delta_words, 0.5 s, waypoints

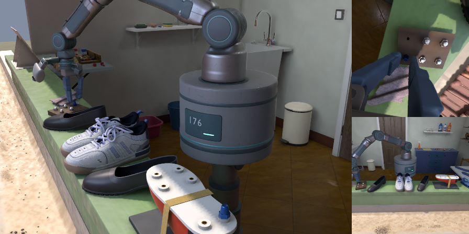R -461 414 1463, 1 100 -1, -80 0 -60, 23. Base. Camera 470, 0 33 95, 100 1 0

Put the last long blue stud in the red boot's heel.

R down 17 cw 1 B500500500
